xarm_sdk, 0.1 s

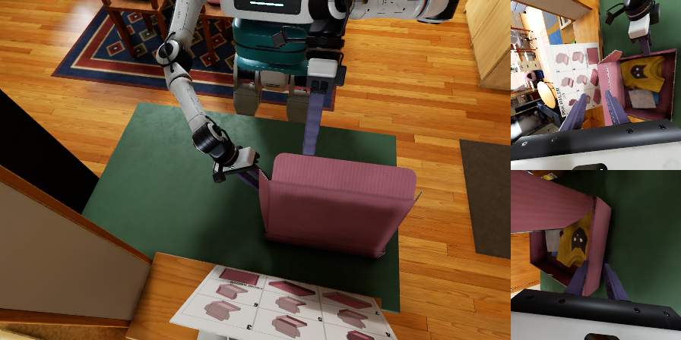R 594 79 74, 1 56 -83, 3 -83 -56, 37. L 636 190 393, 64 3 -77, -76 -3 -64, 45. Base. Camera 986 180 903, -46 -15 -87, -22 97 -5
right.set_servo_cartesian([593.7, 79.3, 74.1, -145.9, -1.2, 1.2])
right.set_gripper_position(247)
left.set_servo_cartesian([636.0, 190.0, 393.3, -139.9, -0.1, -87.6])
left.set_gripper_position(298)
base.move(0.0, 0.0, 0.0)

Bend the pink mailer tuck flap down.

right.set_servo_cartesian([593.3, 78.7, 67.5, -146.9, -1.2, 1.2])
right.set_gripper_position(242)
left.set_servo_cartesian([636.8, 190.7, 392.4, -139.7, -0.1, -87.6])
base.move(0.2, 0.0, 0.0)
